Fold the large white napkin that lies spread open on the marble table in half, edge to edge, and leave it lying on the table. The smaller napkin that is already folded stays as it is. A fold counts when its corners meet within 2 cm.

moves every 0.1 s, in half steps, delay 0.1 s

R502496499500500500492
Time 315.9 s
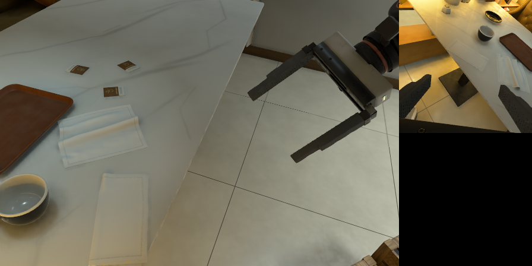C542 R542592356425562478456477587128

R493498510499500498500
R479502526498500497477
R461504544495500494500
R444506562494502489463
R431510572494502489500
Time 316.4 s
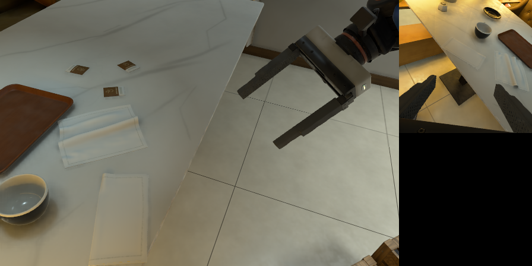C542 R533593365429566476455483587091

R426510571494502489486
R423512568496504491500
R422512566496504491487
R421512564497504492500
R417512562498504494487
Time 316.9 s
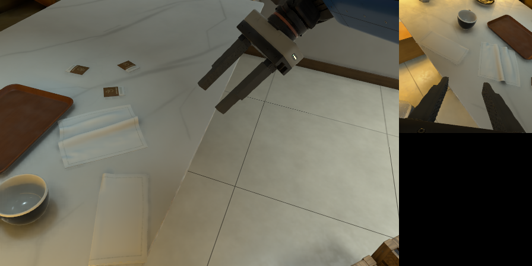C542 R514597382436572473454492589064

R413512558498504494500
R414514555498504494487
R414516552498504494500
R412516549498504494490
R414516545499502496500
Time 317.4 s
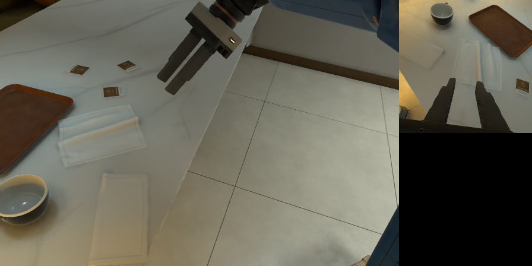C542 R488603398441576472456499590028

R420514537500502497496
R434510529500504497500
R454506519
R476500511
hold
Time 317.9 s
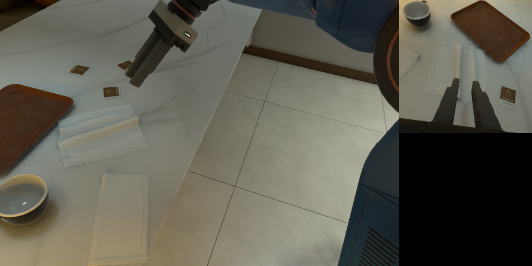C542 R472607406443578473457500590024

R500494500
hold
R503496500
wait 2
R504492499
R507492500
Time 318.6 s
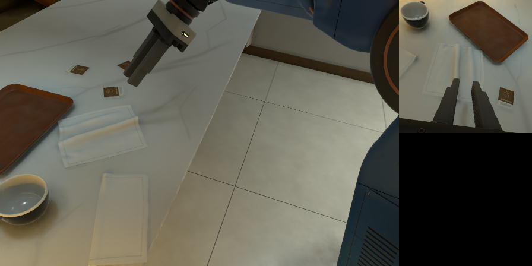C542 R472606406443578473458500591024

hold
R502496499
hold
hold
R496502501502500496500
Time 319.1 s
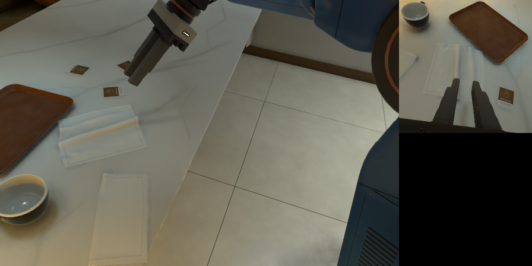C542 R472606406443578473458500591024

R486510501504500489500
R474518502508500481500
R462526503512500476500
R456532505514500472500
R456534505516500471500
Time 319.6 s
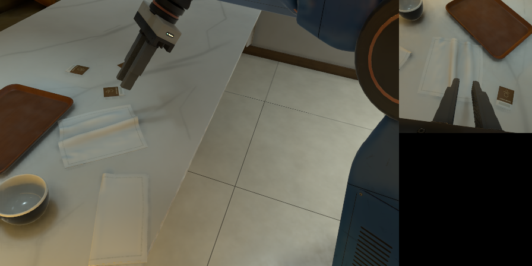C542 R467611406453586478458500591024

R458530504515500474500
R458530504514502472500
R456530505514502472500
R456532505514500472500
R461528504515500474500
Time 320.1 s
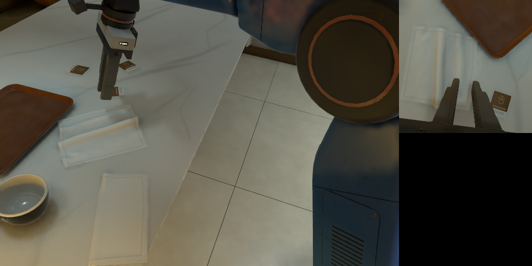C542 R453621408481598491458500591024

R465524504512500476500
R472516503508500481500
R481512502508500487500
R490502500505500494500
R497498500
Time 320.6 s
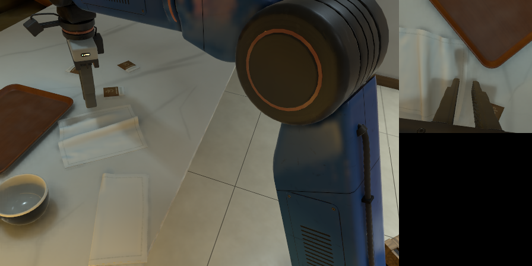C542 R445628409500600500458500591024

hold
hold
R508506501499500498500
R512516503496500498500
R510518503494500499500
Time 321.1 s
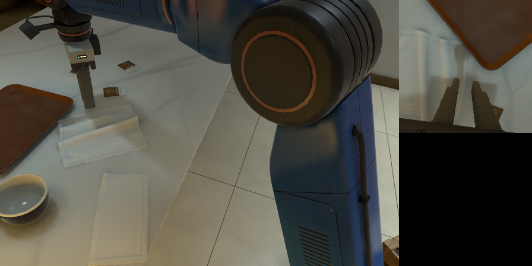C542 R445629410501600500458500591024

R508516501
R506514501497500500500
R503512500
R502510499499500498500
R502506499499500498500
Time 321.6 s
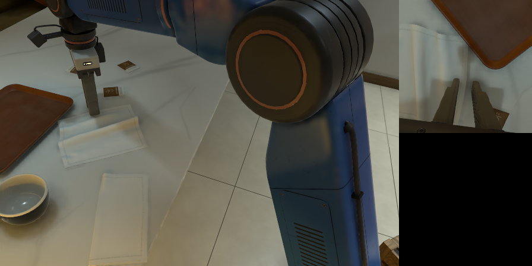C542 R447634410501600496458504591024

R502504499
hold
hold
R503502498497500500493
R504502495497500500487
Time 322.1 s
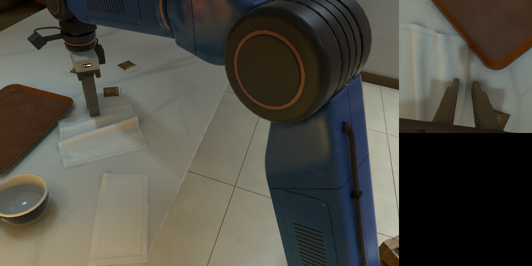C542 R447635410502600496458505591024

R506502491
R506502491
R506502491
hold
hold
hold
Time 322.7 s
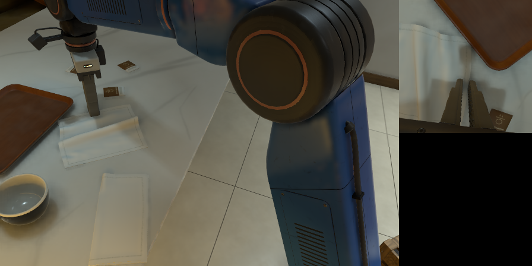C542 R447635409502600495458505591011

hold
R503500498511500504500
R503498498523500510500
R502498496527500512500
R502498499528500514500
R502498499532500516500
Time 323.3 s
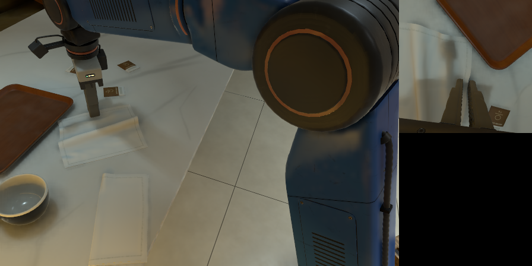C542 R447634409494599514458485590011

R502498499533500518500
R503500500532500516500
R503502500531500514497
R503502498524500512500
R503504498516500508500
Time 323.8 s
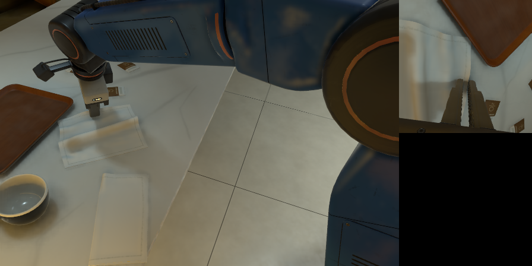C542 R448633408483591538462458582010

R503506498507500502497
R502506496497500500500
R502506496489500496500
R504506495481500492500
R504506495481500492500
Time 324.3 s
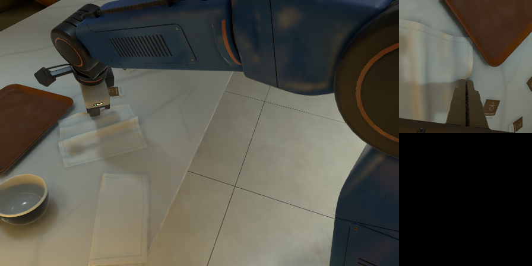C542 R448634408483592536461460583002

R502506499485500494500
R502504499492500496500
R503504500496500498500
hold
R502504499
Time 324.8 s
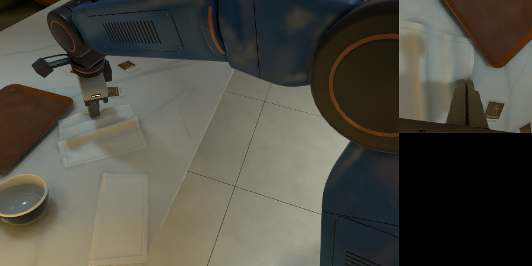C542 R448634407486594530460467586002

hold
R501500504500500500500
R500494507503500500500
R499490508504500502500
R498486507505500504500
R498484507
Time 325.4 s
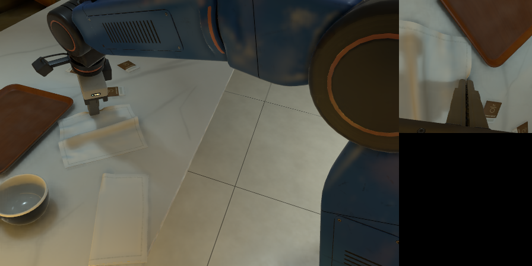C542 R447633409485593532460465585002

R498484507504500502500
R499488506
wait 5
R502496499
hold
hold
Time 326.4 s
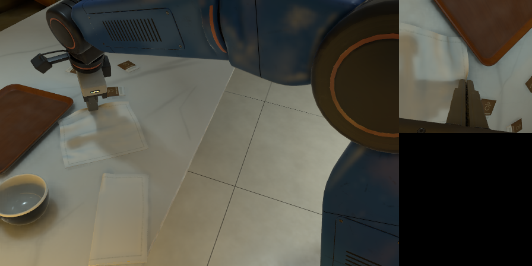C542 R447631410484593534461463584002

R508486487509500506500
R512476473517500510500
R516468468520500510500
R516474471518500507500
R517478472515500506500
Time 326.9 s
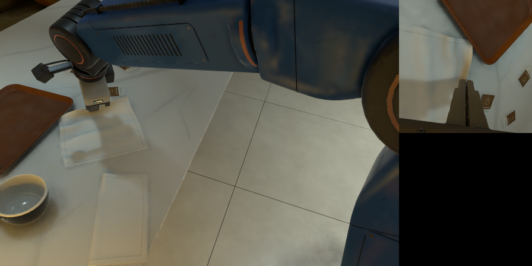C542 R449627404479586546463450578002

R515480474513500508500
R514480475512500506500
R514482475508500504500
hold
R504494495
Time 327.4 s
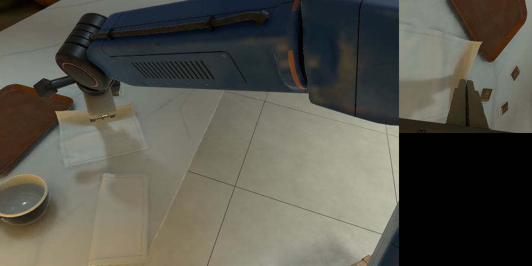C542 R452623398475581553466441573002

hold
hold
hold
hold
hold
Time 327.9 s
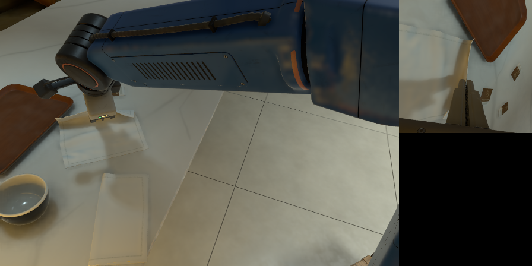C542 R452623398475581553466442574002

R507492490487500492500
R511490482472500486500
R510492477466500485500
R511496474466500485500
R512502473468500484500
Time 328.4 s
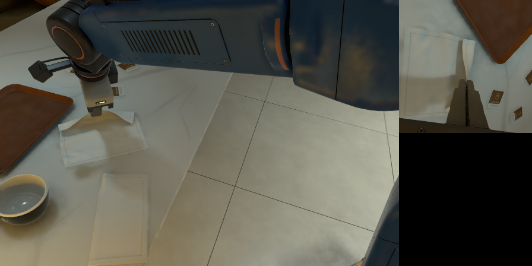C542 R454622394484593534461463584002

R512508473468500484500
R513512470469500486500
R514512472470500487500
R516510471476500488500
R514508469481500492500
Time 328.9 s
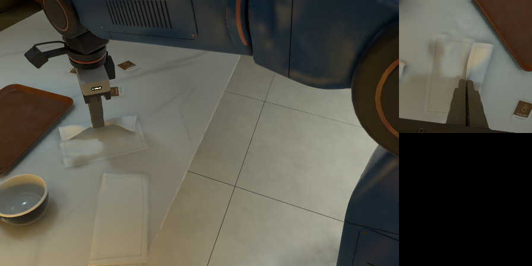C542 R457626387495599510458489590002

R515502466485500494500
R514500469489500496500
R510500480
hold
hold
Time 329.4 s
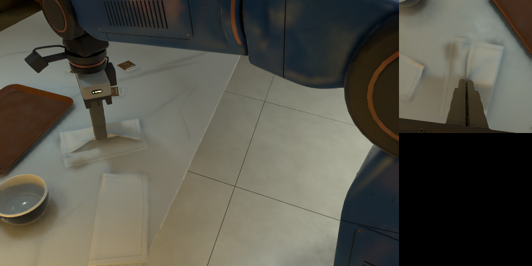C542 R459627380500600500458500591002

R503496500
hold
hold
R511502482500496500500
R519508466500492500500
R521510464500492500500
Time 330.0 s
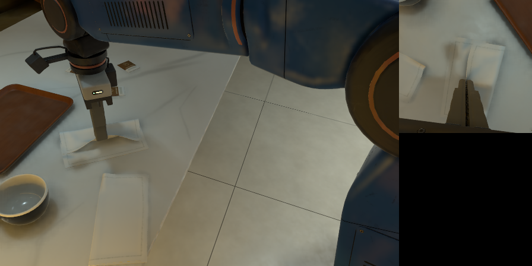C542 R460628379500600500457500590002

R515514474
R511514482
R509512488
R505506494
hold
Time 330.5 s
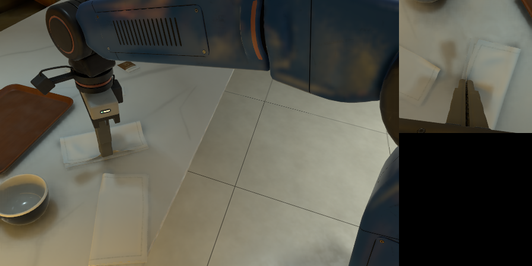C542 R463632372500600500454500589002

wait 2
R503496498500500500506
R503496498500500500508
R502494496
R504494495500500500510
R505490496
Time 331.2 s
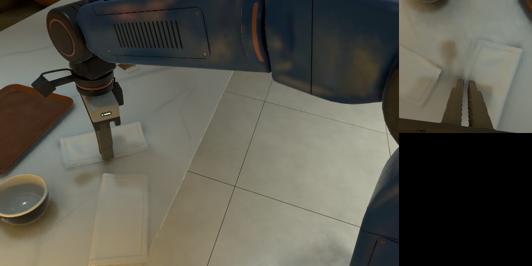C542 R464633371500600500454500589014

R505484496498500501505
R508470501496500508500
R513456508492500516505
R521442514488500524500
R523438518486500528503
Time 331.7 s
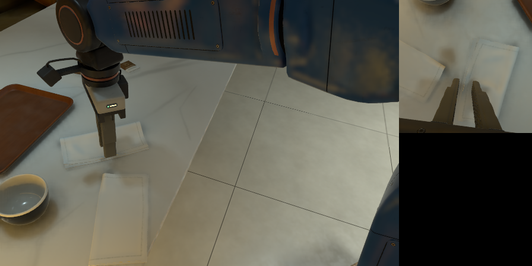C542 R465627372494600497454500589024

R527442520486500528500
R528450524485500526504
R530452527485500526500
R531452532486500525500
R535454536486500525500
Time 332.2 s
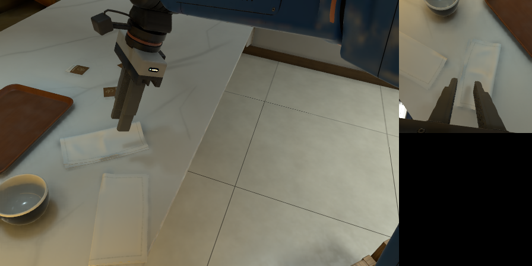C542 R472613378469594484454500589031

R537458542488500527504
R539462546486500528500
R538466544486500525500
R524478529492500516500
hold
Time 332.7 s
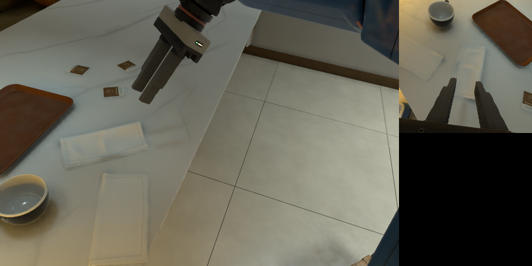C542 R482603390446579472454500589035

hold
hold
R503496498
hold
hold
